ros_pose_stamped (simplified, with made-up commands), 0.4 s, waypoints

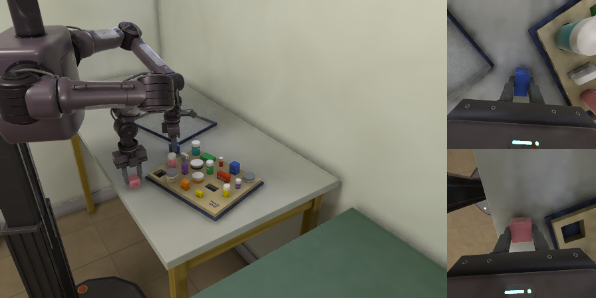R 259 48 30, 0 0 -100, 93 37 0, 38. L 420 257 29, 0 0 -100, 4 -100 0, 25. Base. Camera 392 -1016 771, 16 84 -51, 98 -18 2
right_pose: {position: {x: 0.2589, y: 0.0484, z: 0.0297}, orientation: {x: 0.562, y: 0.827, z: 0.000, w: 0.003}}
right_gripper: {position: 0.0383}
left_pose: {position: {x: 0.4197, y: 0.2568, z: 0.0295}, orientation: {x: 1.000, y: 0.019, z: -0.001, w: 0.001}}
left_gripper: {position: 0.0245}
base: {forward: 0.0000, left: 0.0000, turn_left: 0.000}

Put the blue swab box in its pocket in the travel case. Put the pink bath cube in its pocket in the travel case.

right_pose: {position: {x: 0.2667, y: 0.0324, z: 0.0438}, orientation: {x: 0.551, y: 0.834, z: 0.000, w: 0.003}}
right_gripper: {position: 0.0334}
left_pose: {position: {x: 0.4244, y: 0.2430, z: 0.0737}, orientation: {x: 1.000, y: -0.002, z: 0.000, w: 0.002}}
left_gripper: {position: 0.0199}
base: {forward: 0.0002, left: 0.0001, turn_left: 0.000}
